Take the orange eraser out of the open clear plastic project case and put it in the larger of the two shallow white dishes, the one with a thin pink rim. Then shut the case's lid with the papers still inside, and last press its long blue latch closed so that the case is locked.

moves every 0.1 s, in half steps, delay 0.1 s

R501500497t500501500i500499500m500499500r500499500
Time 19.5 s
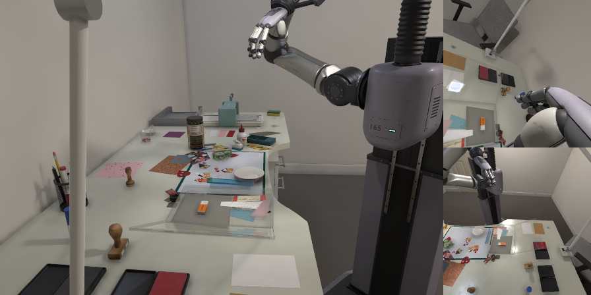C520 R532512464500600500421500439081t513490603i518589604m503589605r489590602e548515538

R495510496500504500500t500509501i500491501m500491500r500491500
R484526493500508500500t500511501i500487501m500488500r500488500
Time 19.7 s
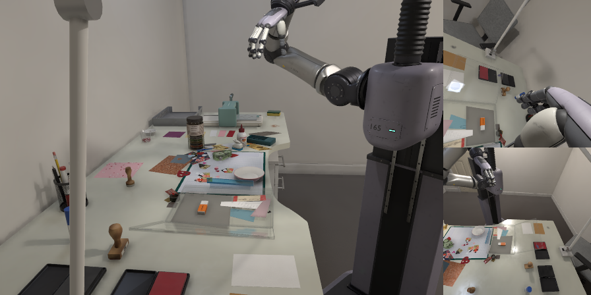C520 R532512464500600500421500439081t513491604i518588605m503589605r489589602e548515538

R469546490500514500500t500515501i500486501m500488500r500488500e483530498
R455564486500520500500t500512500i500488500m500488500r500488500e476540495
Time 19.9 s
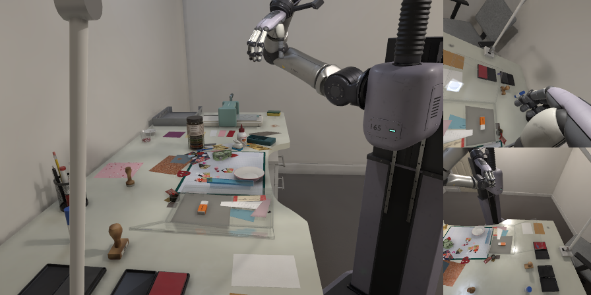C520 R530515464500600500419500442068t513499604i518578605m503580605r489580602e547515538

R445582483500528500500t500512500i500489500m500488500r500488500e475546496
R438594480500532500500t500505500i500499500m500498500r500494500
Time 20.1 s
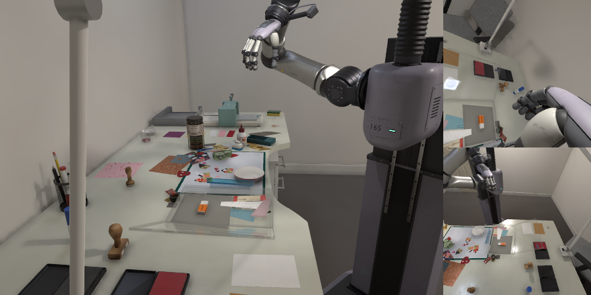C520 R526521463500600500415500447053t513506605i518571606m503574605r490574602e545519538

R434602480500534500500t501521497i500490499m500494499r500494500
R434604480501534502500t500502500i500498500m500499500r500497500
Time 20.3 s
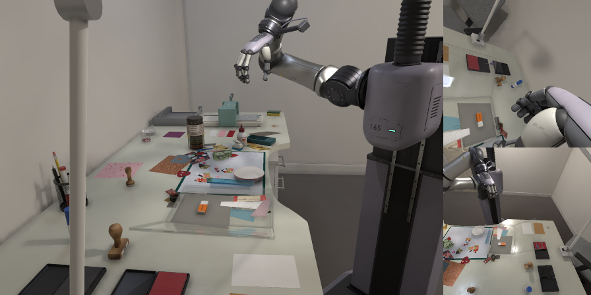C520 R520530461500600500410500456046t513510605i518569606m503570605r490569602e543522537

R431606479501534502500t501518497i500487498m500492499
R431606479501534502500t500493501i500502500m500497500
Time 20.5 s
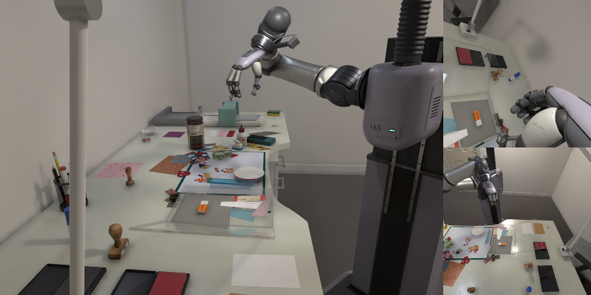C520 R514539459500600500406500466035t513519604i518564605m503568605r490566602e542525537

R431608479500534500500
R431606479500534500500
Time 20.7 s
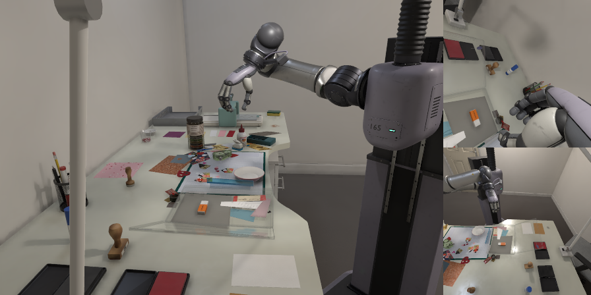C520 R508549458500600500403500476030t513520604i518562605m503565605r490566602e541526536

R431608479498532501500i500502500
R432608481499532503500
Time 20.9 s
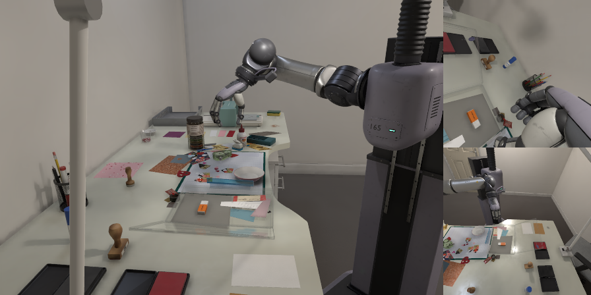C520 R502558456501600500401501486039t513514605i518565605m503565605r490566602e539526534

R436610484499530503500
R439610486501528502500
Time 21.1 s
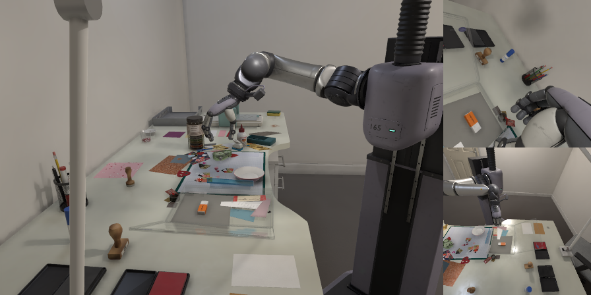C520 R496568454501600500400501495039t513513605i518565605m503565605r490566602e537525531

R445608488500522500500
R451604491500518500500
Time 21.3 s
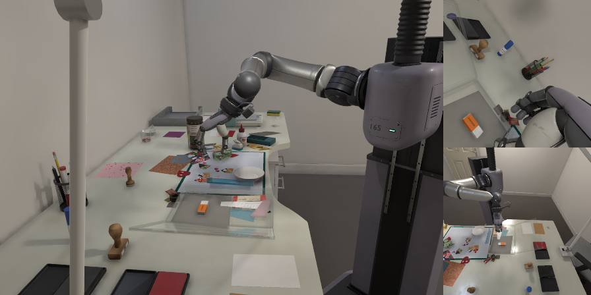C520 R490578453501600500400501504039t513513605i518565605m503565605r490566602e534525527

R459594493498512501500
R469580497499508503500
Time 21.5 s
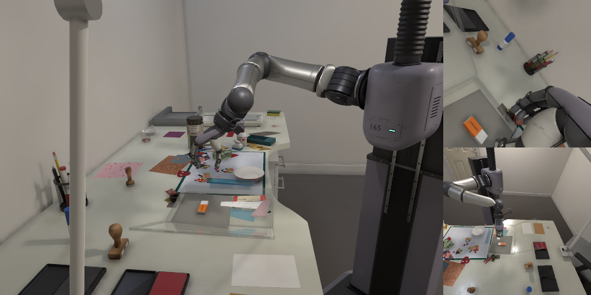C520 R486587452501600500400501509039t513513605i518565605m503565605r490566602e532526522

R478564498e486522480
R486550499
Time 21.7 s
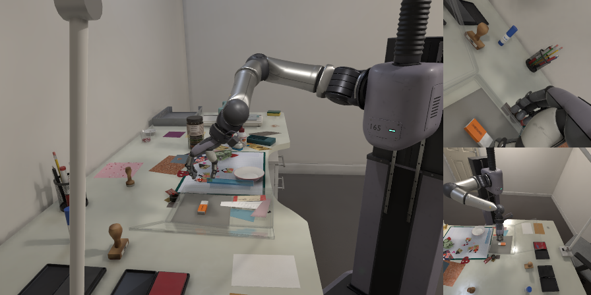C520 R483594452500600500401500511039t513513605i518565605m503565605r490566602e530527519

R491532500500502500500
hold
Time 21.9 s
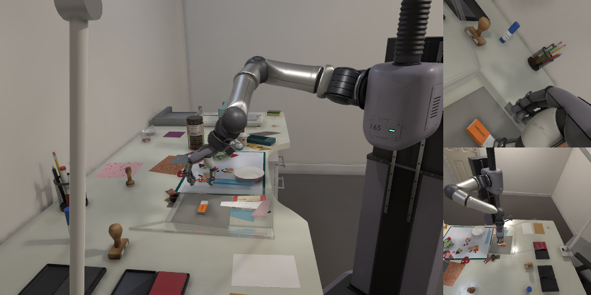C520 R482598452500600500401500511039t513513605i518565605m503565605r490566602e529529518

R500504500
hold
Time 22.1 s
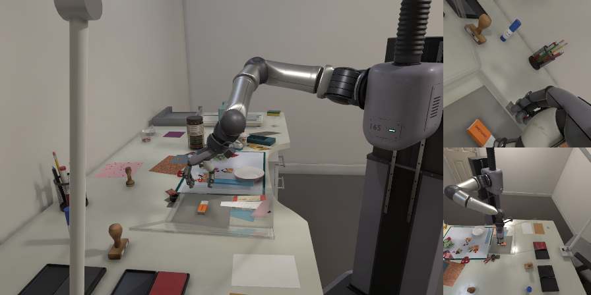C520 R481600452500600500401500512039t513513605i518565605m503565605r490566602e528529517

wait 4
R503496498
hold
hold
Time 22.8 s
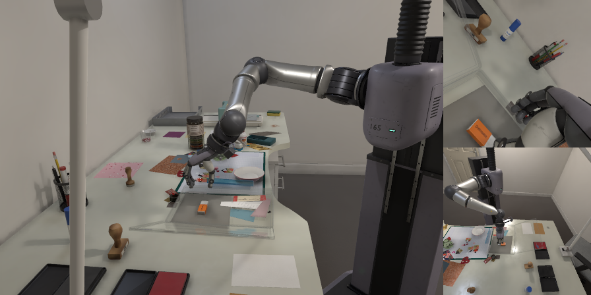C520 R481600452500600500401500512039t513513605i518565605m503565605r490566602e528529517

hold
R502512499
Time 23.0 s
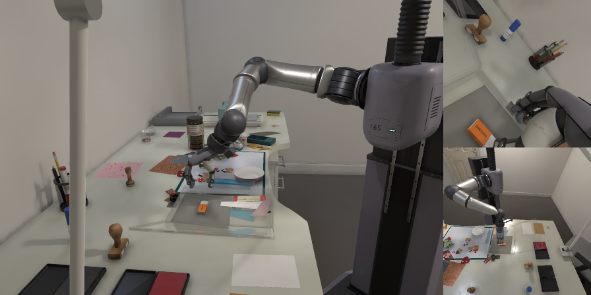C520 R481600452500600500401500512039t513513605i518565605m503565605r490566602e528529517

R502530499
R503550501
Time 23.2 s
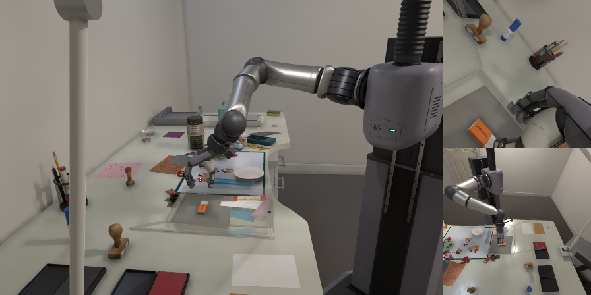C520 R482601452500600500401500512039t513513605i518565605m503565605r490566602e528529517

R503562501
R503564501
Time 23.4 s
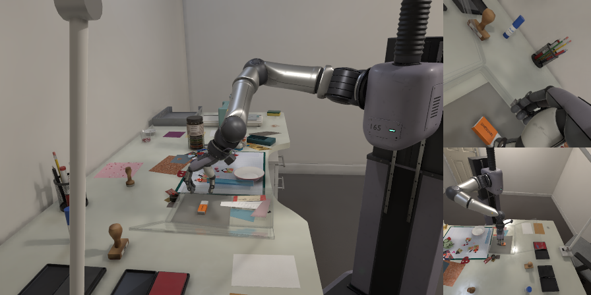C520 R482605452500600500401500512039t513513605i518565605m503565605r490566602e528530516

R503562501
R503552501
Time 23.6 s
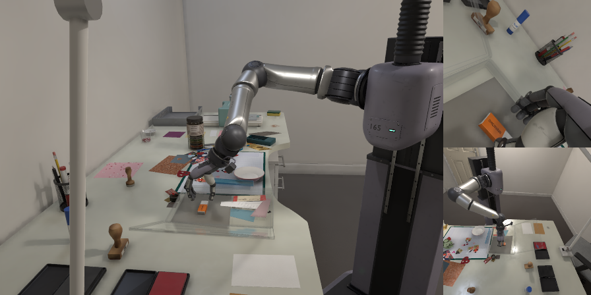C520 R482611452500600500401500512039t513513605i518565605m503565605r490566602e527532514

R504538500
R502522499
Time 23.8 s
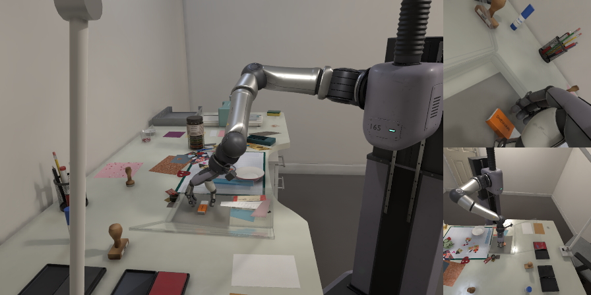C520 R482616452500600500401500512039t513513605i518565605m503565605r490566602e526533512

hold
hold
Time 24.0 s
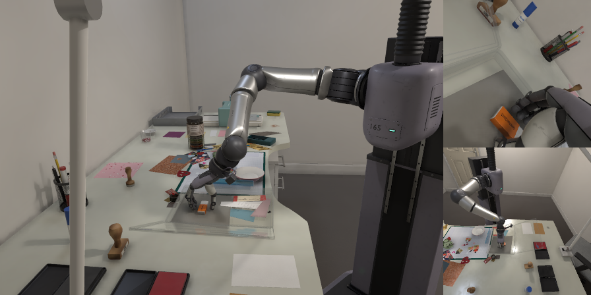C520 R482618452500600500401500512039t513513605i518565605m503565605r490566602e526534511

hold
hold
hold
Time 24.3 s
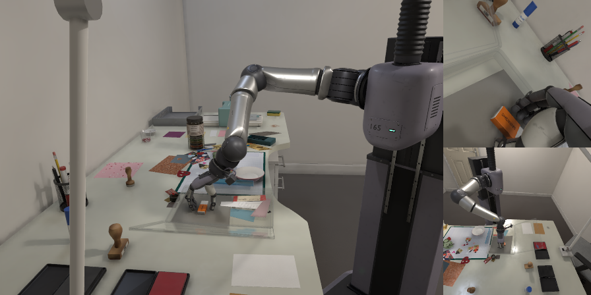C520 R482618452500600500401500512039t513513605i518565605m503565605r490566602e526534511

hold
hold
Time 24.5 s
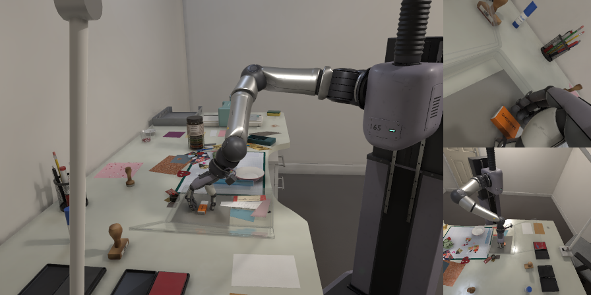C520 R482618452500600500401500512039t513513605i518565605m503565605r490566602e526534511

Rt500504500i500497500m500497500r500496500
Rt500506500i500495500m500496500r500495500
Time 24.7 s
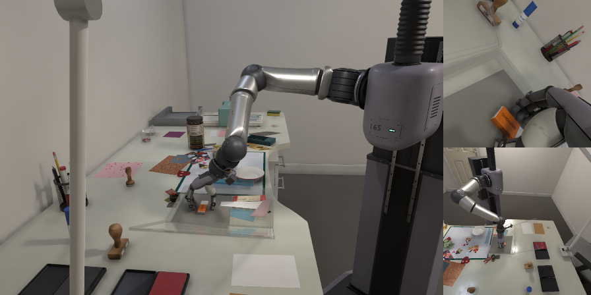C520 R482618452500600500401500512039t513513605i518565605m503565605r490566602e526534511

Rm500496500r500495500
Rt500505499i500496500m500496500r500495500
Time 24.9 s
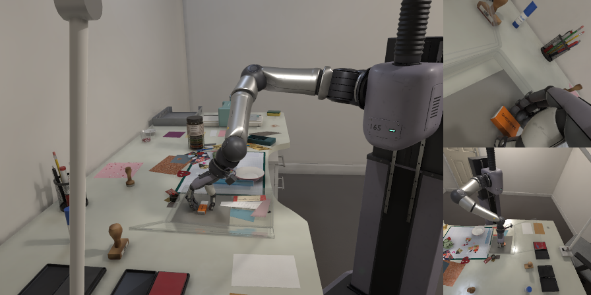C520 R482618452500600500401500512033t513516605i518562605m503562605r490562602e526534511

Rt500505499i500496500m500496500r500495500
Rt500504500i500496500m500496500r500495500
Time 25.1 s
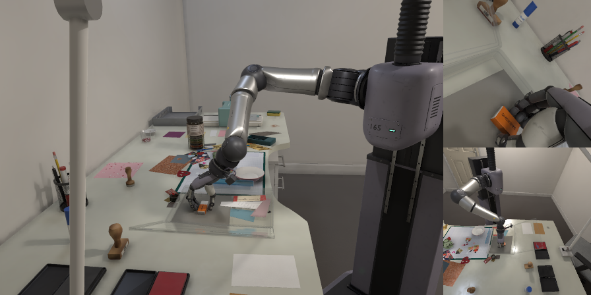C520 R482618452500600500401500512028t513519604i518560605m503560605r490560602e526534511

Ri500496500m500496500r500495500
Rt499503500i500496500m500496500r500495500
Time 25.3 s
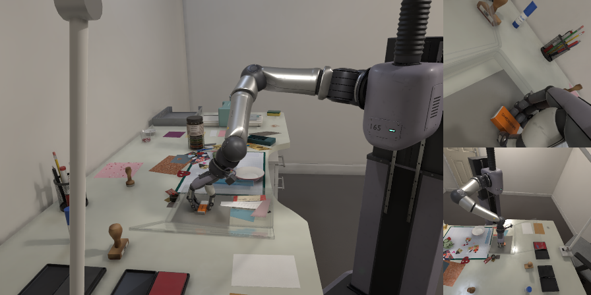C520 R482618452500600500401500512023t513522604i518557605m503557605r490557602e526534511

Rt499504500i500496500m500496500r500494500
Rt499500500i500496500m500496500r500494500
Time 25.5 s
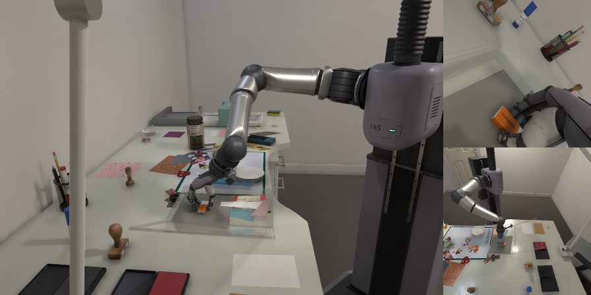C520 R482618452500600500401500512020t513522604i518555605m503555605r490554603e526534511

Rt500499500i500501500m500496500r500499500
Rt500503499i500499500m500501500r500498499
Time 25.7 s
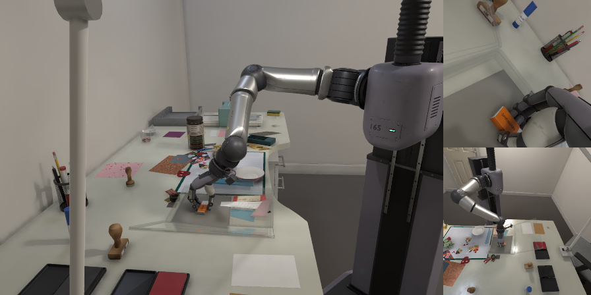C520 R482618452500600500401500512020t513521605i518554605m503553605r489551603e526534511

Rt500510498i500497499m500501500r500498499
Rt501515496i500493498m500499499
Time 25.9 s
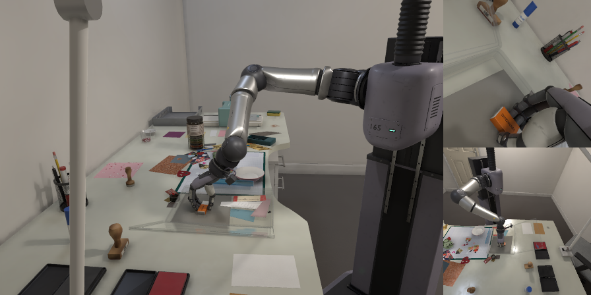C520 R482618452500600500401500512020t513521605i518555605m503553605r489551602e526534511

Rt501516496i500492498m500496499
Rt500514496i500491497r501497499
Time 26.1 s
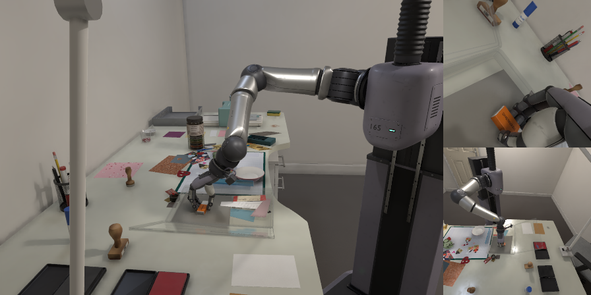C520 R482618452500600500401500512018t513524604i518554605m503554605r489551603e526534511

R503496501
R506474503500496500500i499491497
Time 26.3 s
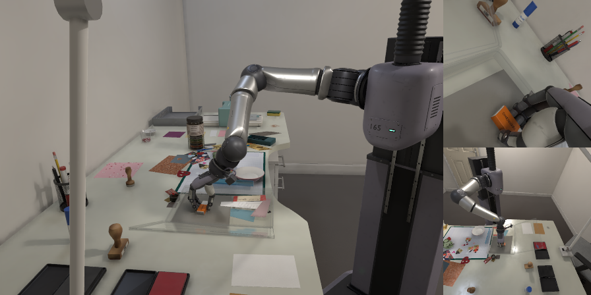C520 R482618452500600500401500512017t513524604i518554605m503553605r489551602e526534511

R510448510500490500500t500514496r500497499
R519420521500480500500
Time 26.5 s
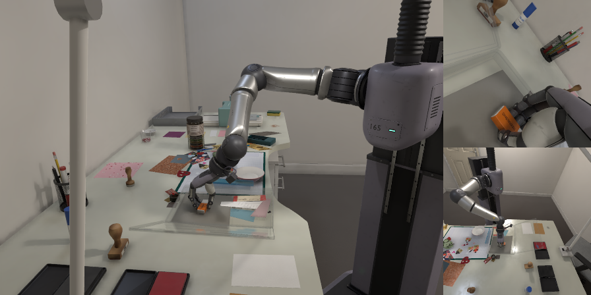C520 R482616453500600500401500510017t513524604i518554605m503553605r490551602e526534512

R530406536500472500500
R543410552500464500500
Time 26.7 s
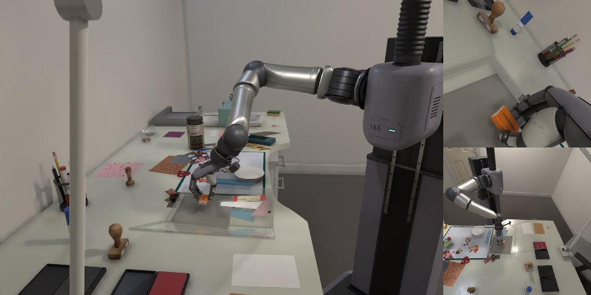C520 R484609455500600500400500504017t513524604i517554605m503553605r489551602e528532517

R554426564500460500500
R566452576500456500500
